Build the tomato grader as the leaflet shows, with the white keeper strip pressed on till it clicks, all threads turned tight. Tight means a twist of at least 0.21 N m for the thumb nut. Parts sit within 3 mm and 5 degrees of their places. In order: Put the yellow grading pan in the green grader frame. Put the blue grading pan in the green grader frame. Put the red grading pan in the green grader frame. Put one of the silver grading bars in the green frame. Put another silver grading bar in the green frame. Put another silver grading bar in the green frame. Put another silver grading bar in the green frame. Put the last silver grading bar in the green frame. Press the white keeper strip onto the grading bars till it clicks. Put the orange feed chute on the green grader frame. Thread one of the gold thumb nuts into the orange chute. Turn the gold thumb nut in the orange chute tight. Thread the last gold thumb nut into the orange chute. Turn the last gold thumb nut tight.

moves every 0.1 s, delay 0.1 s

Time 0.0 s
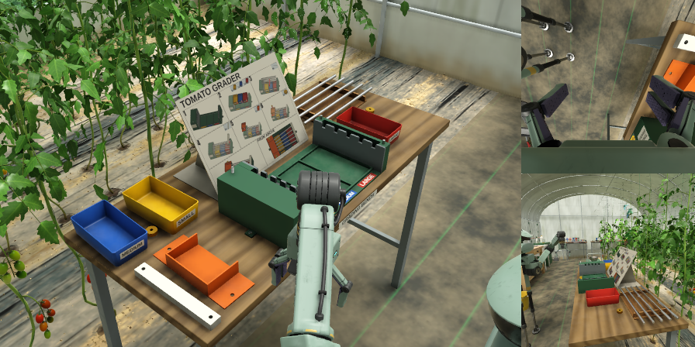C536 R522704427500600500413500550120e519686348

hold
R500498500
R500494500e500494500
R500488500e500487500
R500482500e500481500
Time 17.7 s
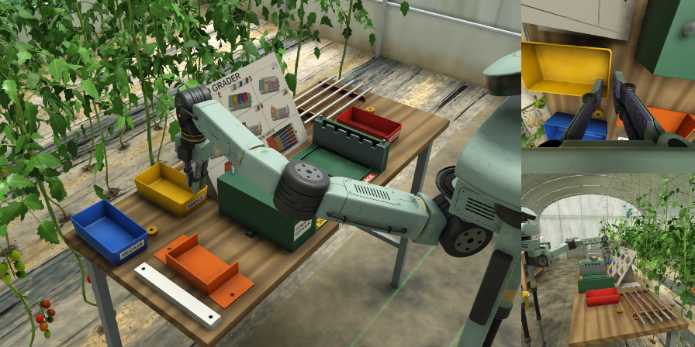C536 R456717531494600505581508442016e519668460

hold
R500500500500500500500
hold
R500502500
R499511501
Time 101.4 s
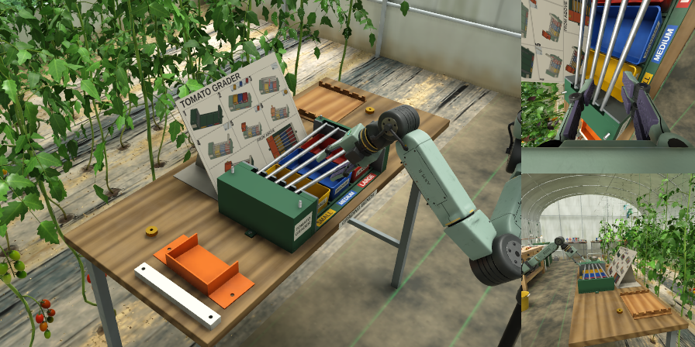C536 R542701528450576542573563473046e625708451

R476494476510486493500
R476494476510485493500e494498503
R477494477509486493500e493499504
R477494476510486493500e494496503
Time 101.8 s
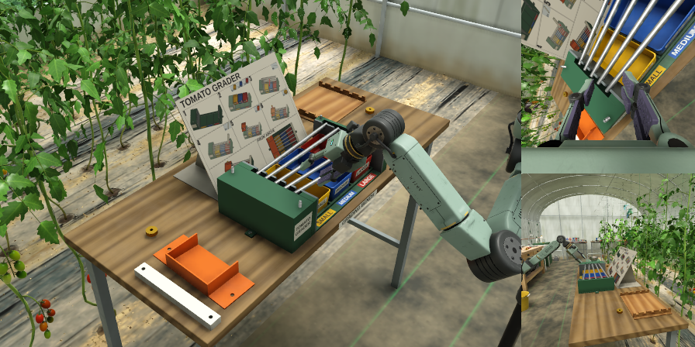C536 R532698518450575543583556498046e623707452

R477494477510486493500
R477495477510485493500
R477494477509485493500
R477495476510485493500
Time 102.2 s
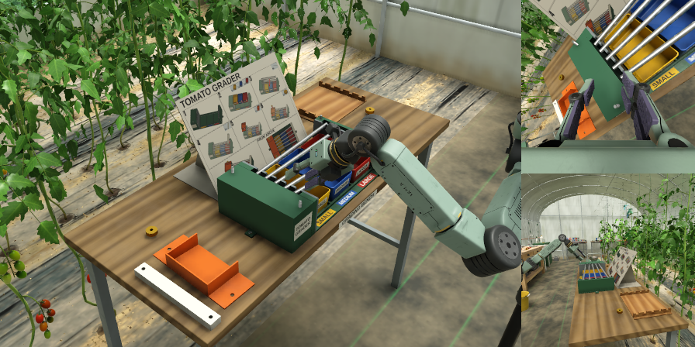C536 R522696508450575543586545523046e620704454

R477497476510486494500
R475499474510486493500
R475502475509486493500
R475506475509486493500
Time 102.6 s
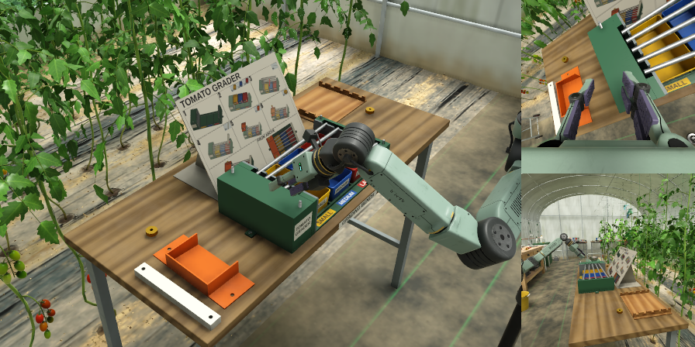C536 R512694497449574544583530546046e616700456

R475512475510486493500
R475520474510486493500
R478529478509487493500
R484537484508488494500
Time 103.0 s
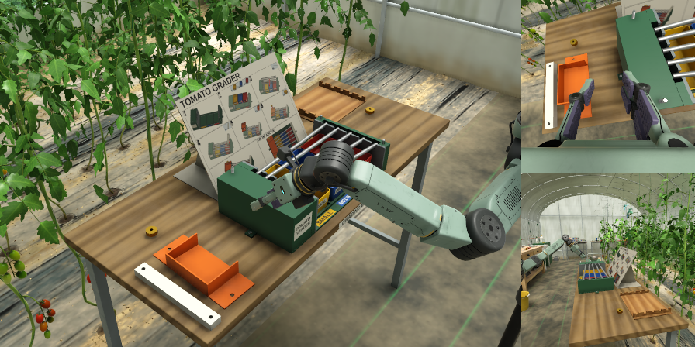C536 R501699487449574544575513565046e611698460

R489538490507490495500
R494529494504493497500
R498518498
R500507500500499500500
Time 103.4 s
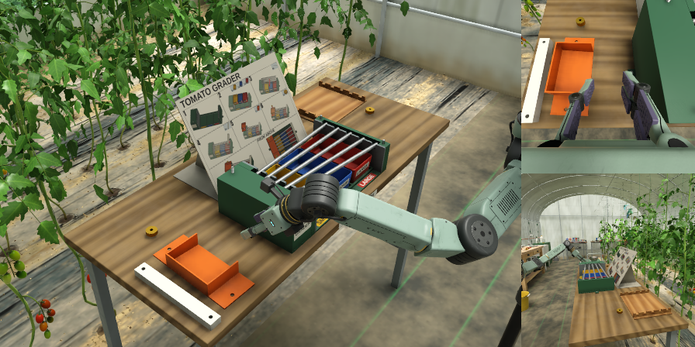C536 R496714482448573544565500576046e610704462

hold
hold
hold
B501503500
B502509500
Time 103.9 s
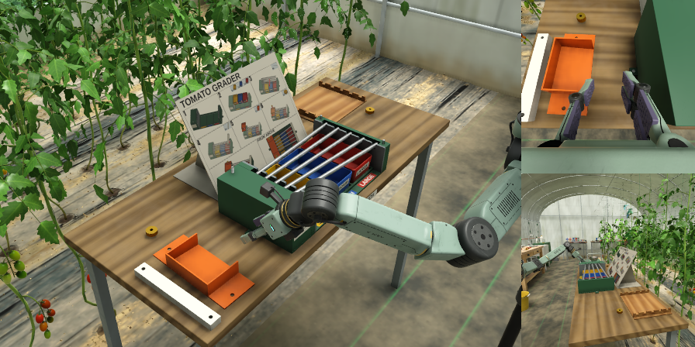C536 R496715482448573544565500576046e611705462

B503517500
B504524500
B506529500
B507534500
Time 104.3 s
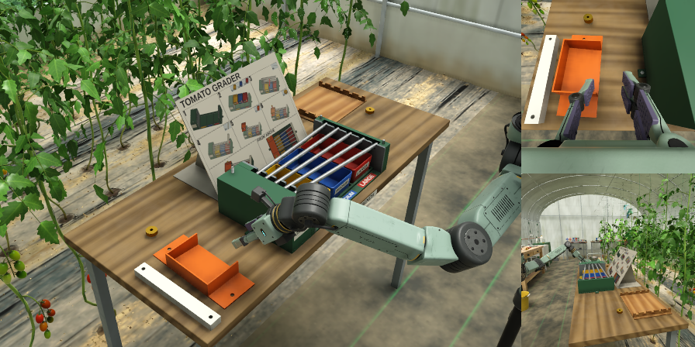C536 R490715477448573544565500576046e606705458

B507538500
B507539500
B508540500
B508541500
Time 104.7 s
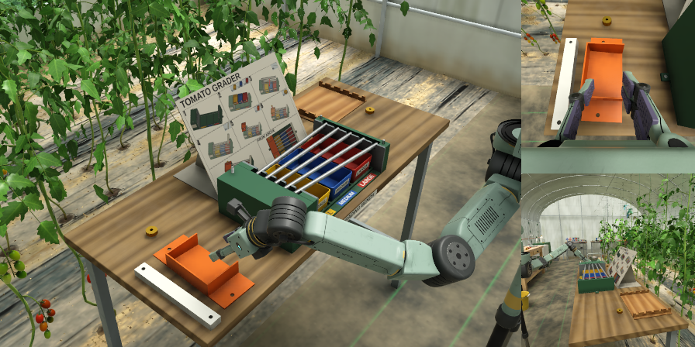C536 R477715467448573544565500576046e594705448

B508541500
B508538500
B507534500
B506530500
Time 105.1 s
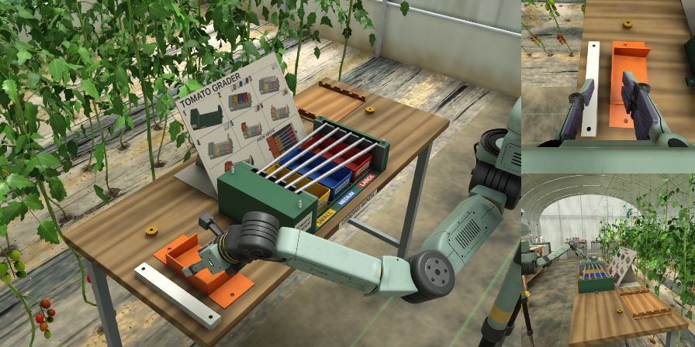C536 R464715456448573544565500576046e580705437

B505525500
B503518500
R501499501 B502511500
hold
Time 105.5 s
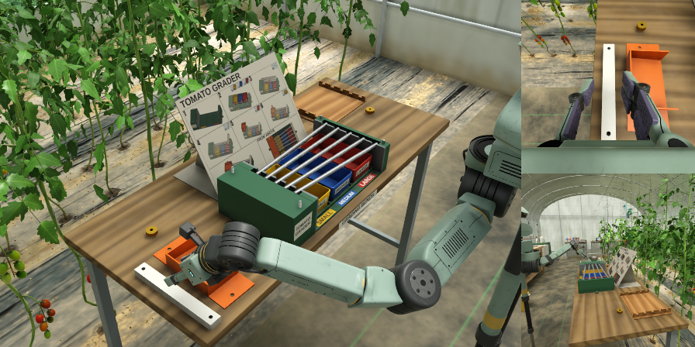C536 R456716450448573544565500576046e571705430

hold
hold
hold
hold
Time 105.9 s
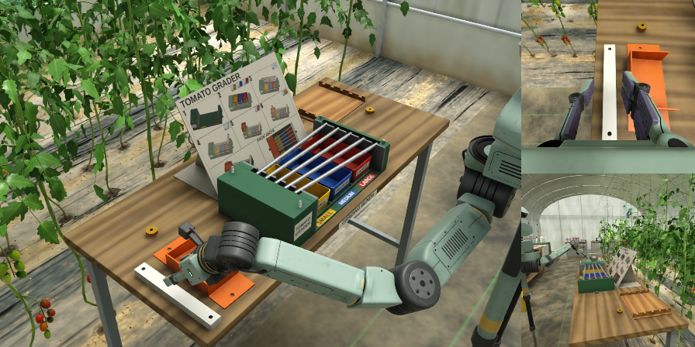C536 R456715450448573544565500576046e571705429

R503498499
R505498498
R503508499
R499521502
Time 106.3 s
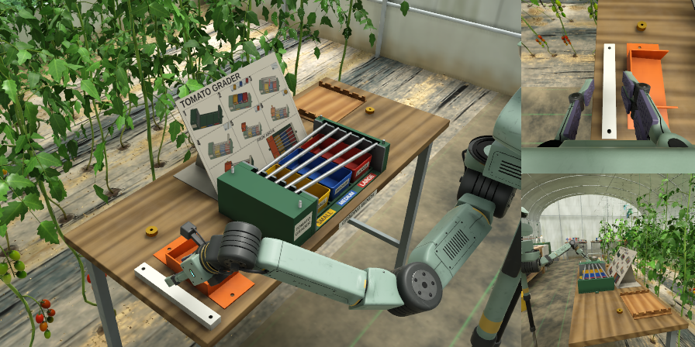C536 R457715449448573544565500576046e572705429

R497522503
R497516503
R498506502
hold
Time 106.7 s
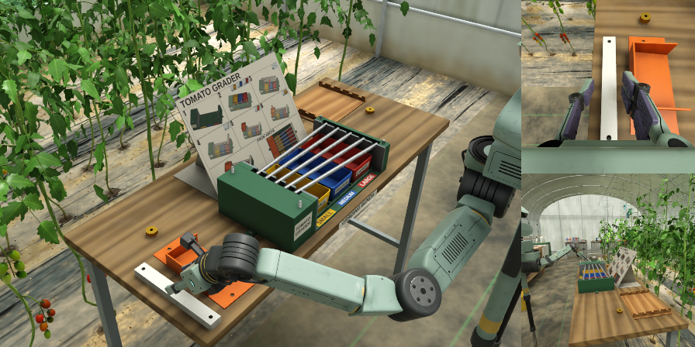C536 R456723450448573544565500576046e572710429

hold
hold
R496509504
R492518508501500500500
R490523509
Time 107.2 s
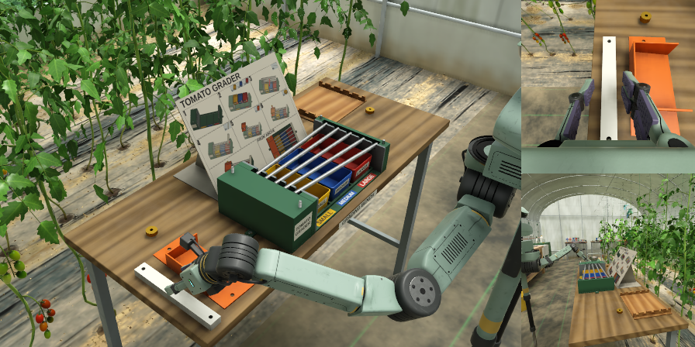C536 R455724451448573544565500576046e572710429

R491520507
R494515506
R496511504
R497505502
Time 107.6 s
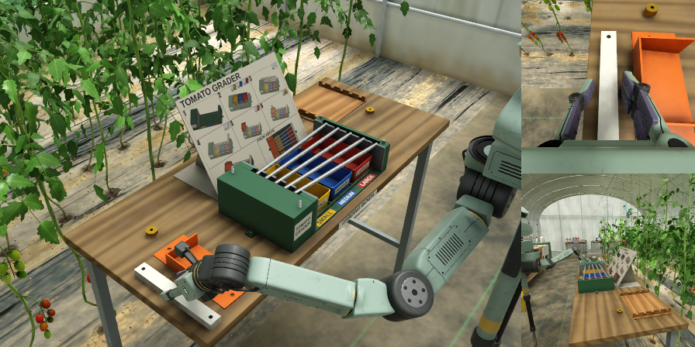C536 R452732454448573545565500576046e570714432

hold
hold
R500500500500500500460
R500500500500500500460
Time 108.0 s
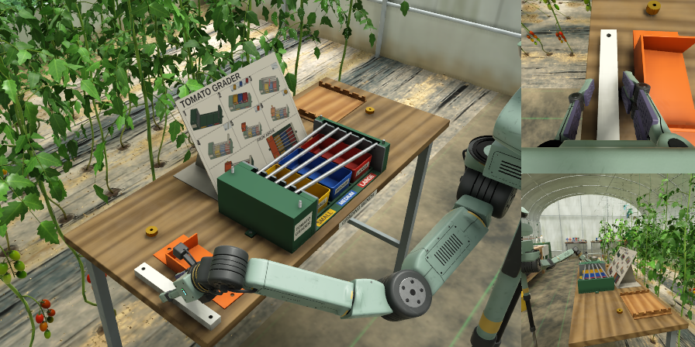C536 R451734455448573544565500576046e570715432

R500500500500500500460
R500500500500500500460
R500500500500500500466
hold
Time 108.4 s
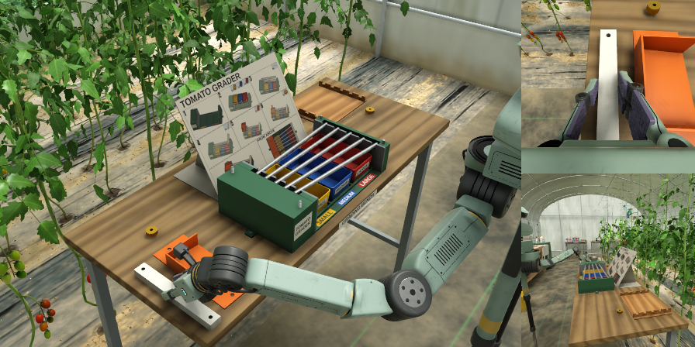C536 R451734455448573545565500576032e570715432

hold
hold
hold
hold
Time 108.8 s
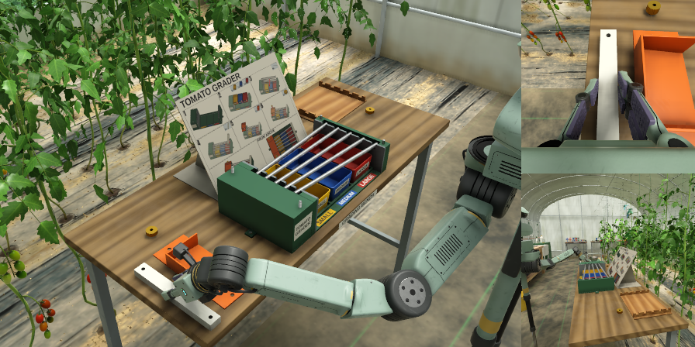C536 R451734455448573545565500576031e569715432

R501487500
R501472501
R503456504
R506448508
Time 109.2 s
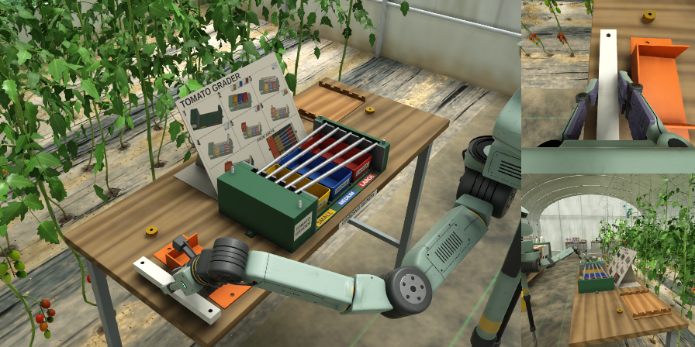C536 R451726455448573544565500576031e569712432

R512448514
R517452520
R522459527
R527465533
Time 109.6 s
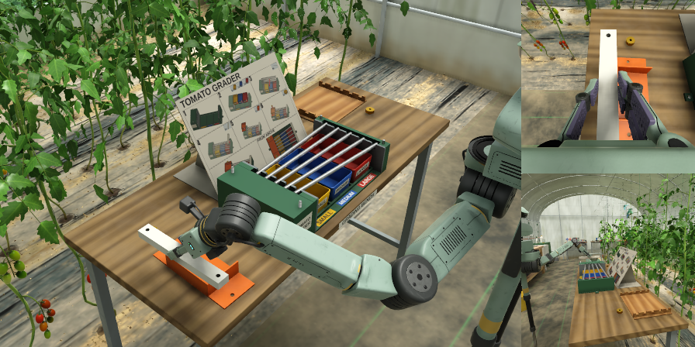C536 R457705462448573544564500577031e569702430

R531475538
R532482541e507502494
R533489542e507507495
R534494543
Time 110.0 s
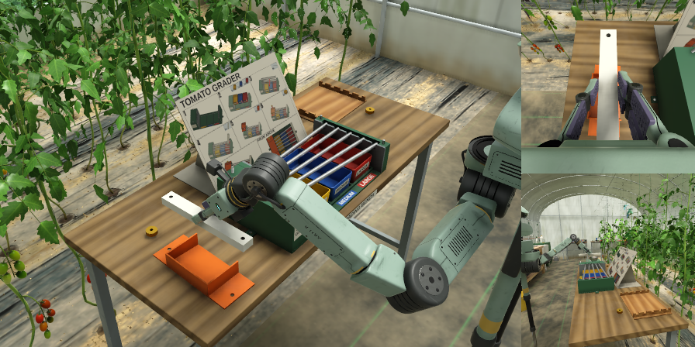C536 R470695478447573544564500577031e573700427

R535498543
R535501543
R535502544
R535502544
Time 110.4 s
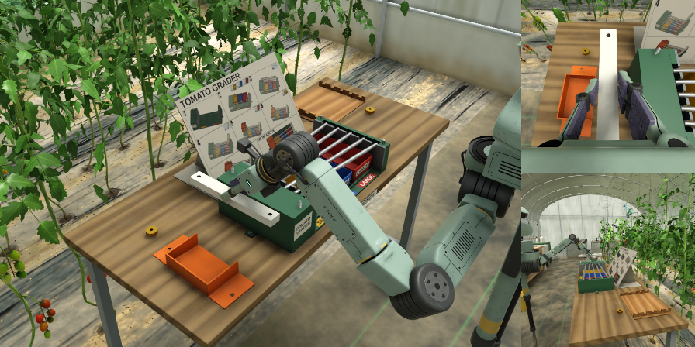C536 R485694496447573544564500577031e576703425

R535502544
R535502544
R535501544
R535501544
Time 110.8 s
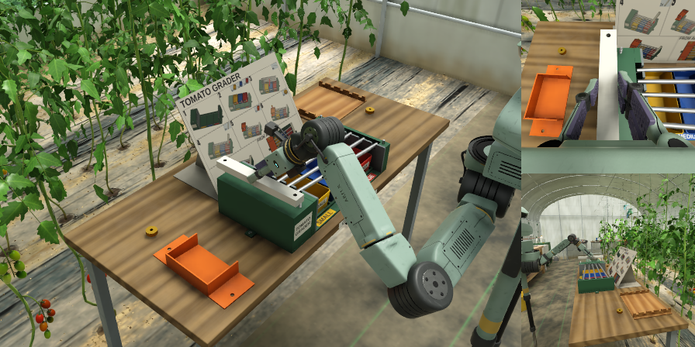C536 R500695514447573544564500577031e575702425

R535501544
R534501543e484491513
R535502544
R535502543
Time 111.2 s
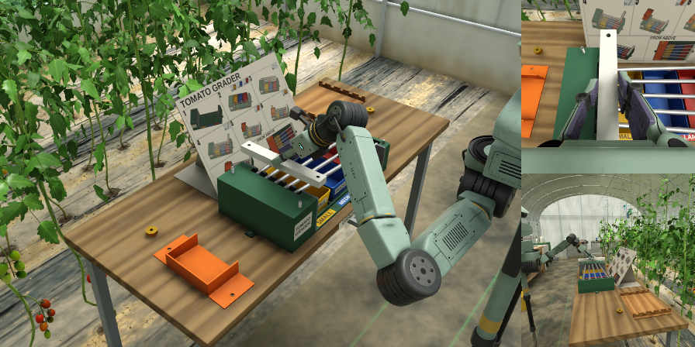C536 R515696532447573544564500577031e570698429

R536501543
R535500543
R534501543
R534502543
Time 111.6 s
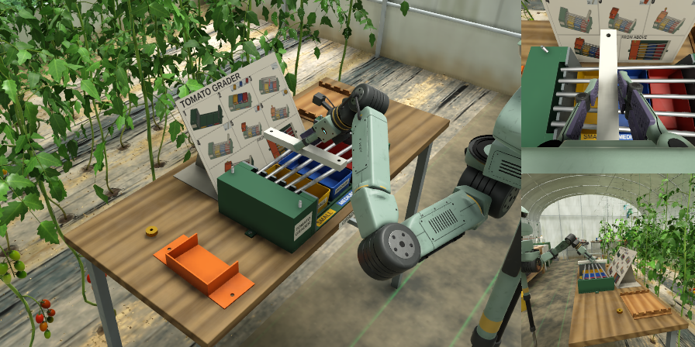C536 R530696550448573544564500577031e561690439

R534501542
R534501542
R535501544
R535501543
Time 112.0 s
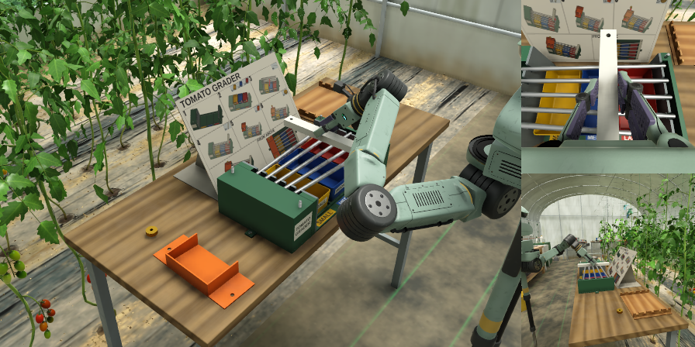C536 R545697568448573544564500577031e552679456

R534502541
R531504538
R524507529
R515509518
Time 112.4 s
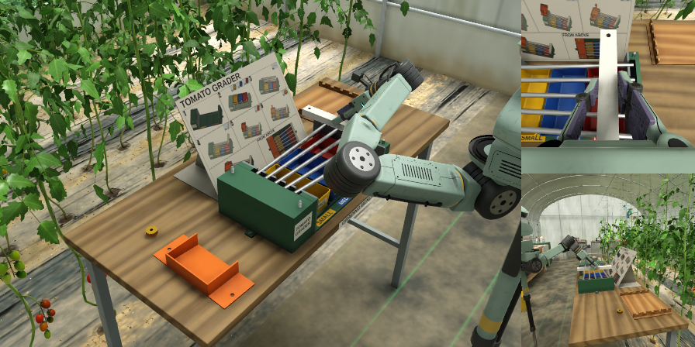C536 R559699585448573544564500577031e546669478

R507505508
R502502502
hold
hold
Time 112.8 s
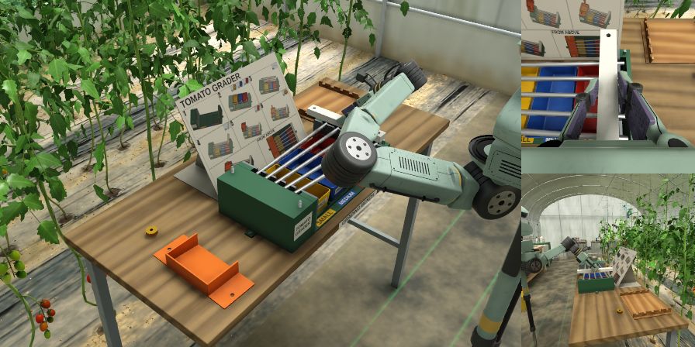C536 R562701588448573544565500576031e546667485

R507500508
R514501516
R516505519
R513508516
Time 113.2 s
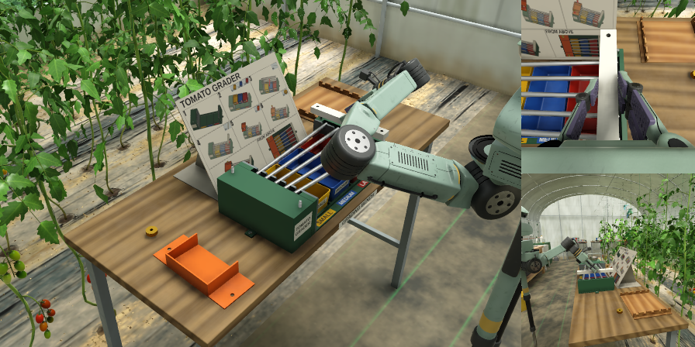C536 R566701592448573544565500576031e546666490

R508509509
R503510503
hold
R500502500
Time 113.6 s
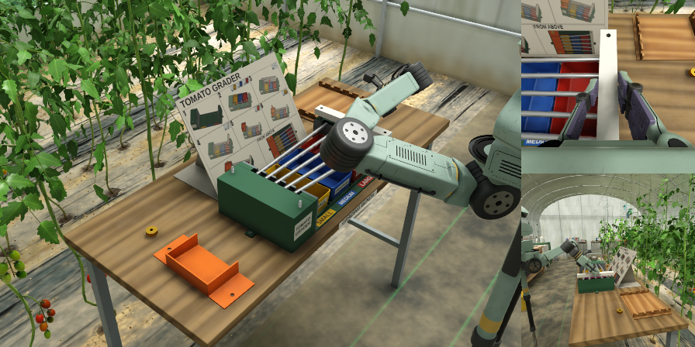C536 R569706596448573544565500576031e546665497

hold
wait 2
R500500500
R500501500
R500502500
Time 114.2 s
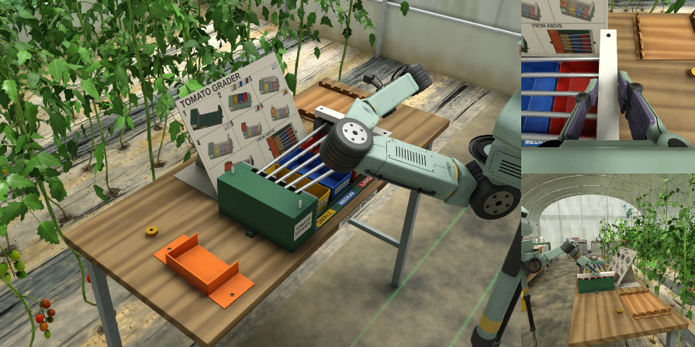C536 R569706596448573544565500576031e546665497

R500503500
hold
R500502499
R500503499
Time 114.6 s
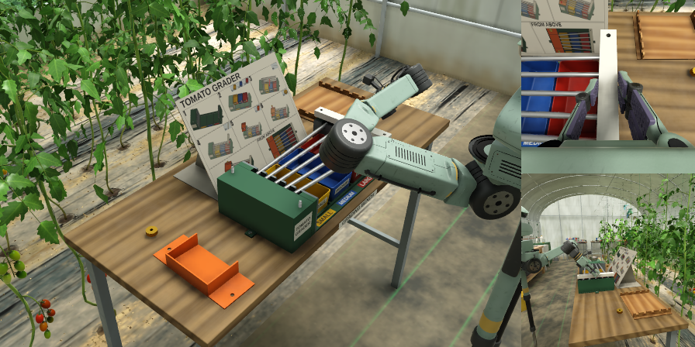C536 R569707596448573544565500576031e546666497

R500504500
R500504500
R500504500
R500504500
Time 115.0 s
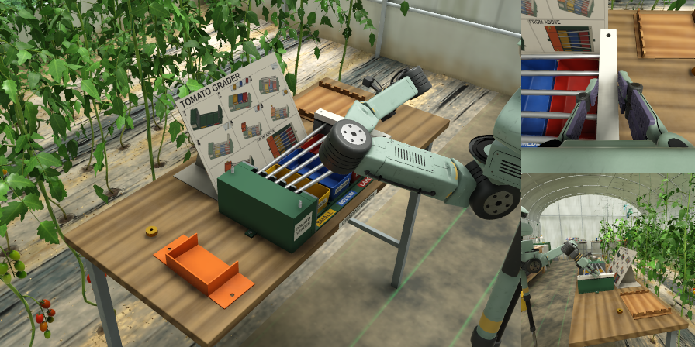C536 R568709596448573544565500576031e545666497

R500503500
R500502500
hold
hold
R500503500
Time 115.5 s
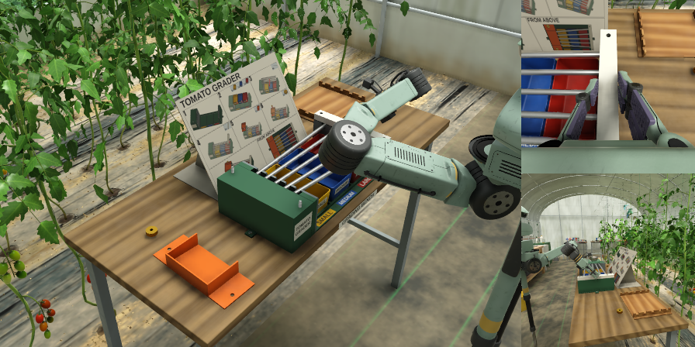C536 R569710596448573545565500576031e545667497

R500505500
R500508500500500499500
R499510500
R499512500
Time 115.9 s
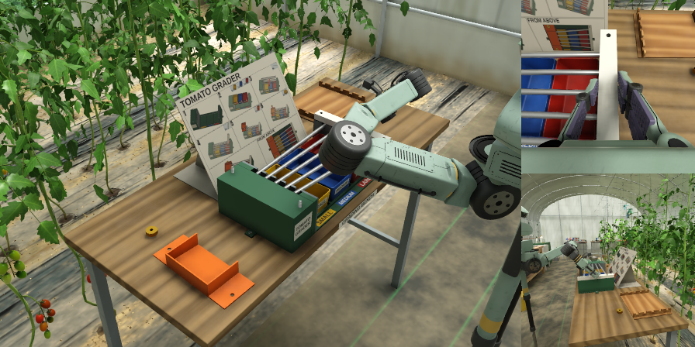C536 R569710596448572545565499576031e545667497

R499514500
hold
R499514500
hold
hold
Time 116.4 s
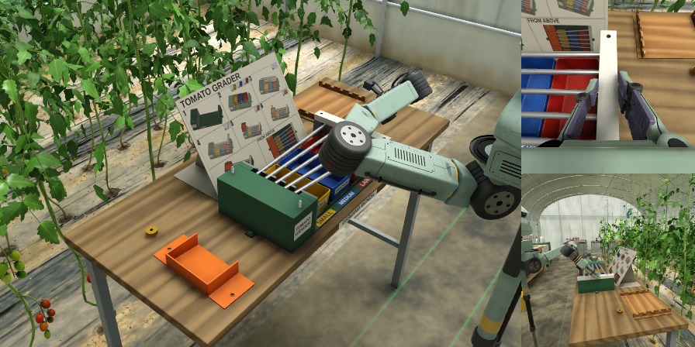C536 R569710596447571546565499576031e545668497

R499510500
R499506500
R499502500
R499499500
R499498500
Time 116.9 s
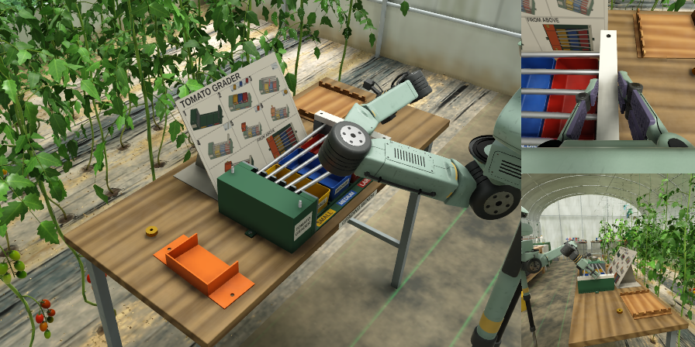C536 R569710596448572546565499576031e545668497

hold
hold
R500499500500500500500
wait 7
R500500500500500500513
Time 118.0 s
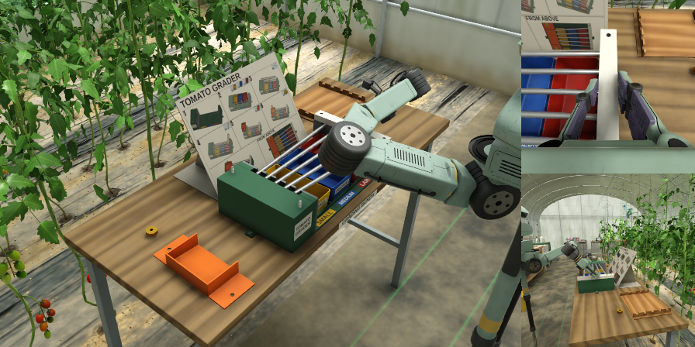C536 R569710596448573545565499576031e545667497

hold
hold
hold
R501498499500500500474
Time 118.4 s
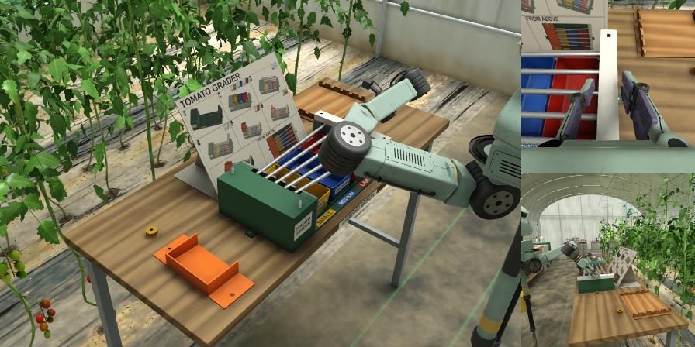C536 R569710596448573545565499576044e545667497

R505486495
R506475489
R496472476499501501500
R483476464
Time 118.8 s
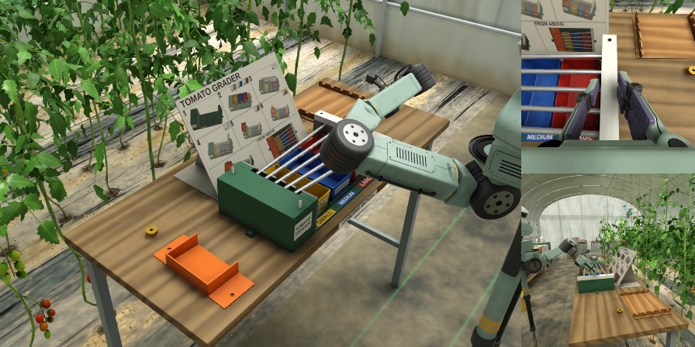C536 R570703593448573545565499576026e546665495

R472487458500500500500
R468497456
R466502457
R465502456500500501500
